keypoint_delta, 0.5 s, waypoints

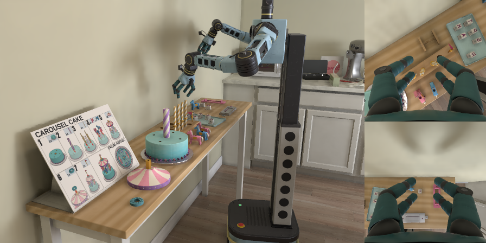R 135 240 2441, -46 87 20, 39 0 92, 34, tips 19 -25 131, 19 25 131, -19 25 131, -19 -25 131. L -4 388 1785, -27 87 40, 83 0 55, 45, tips 19 30 131, 19 -30 131, -19 -30 131, -19 30 131. Base. Camera 1483, 0 29 96, 100 0 0

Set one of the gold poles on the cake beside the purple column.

R500500500498500496502500505t500500500i500500500m500500500r500500500 L509510538511500499511499517t500500500i500500500m500500500r500500500 B500500500
